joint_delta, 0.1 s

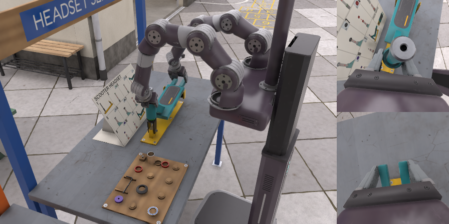R joints 3 64 30 55 -57 39 -55, 552 -336 129, 9 -53 -84, -99 -17 0, 80. L joints 7 42 35 89 84 40 22, 478 94 205, 20 -62 -76, -95 -31 0, 51. Torso joints 831. Base. Camera -263 1145 1008, 43 -71 -55, -86 -51 -1

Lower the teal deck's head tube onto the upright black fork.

R501499503499493501509490 L500494502505497495495490 T501 B500500500
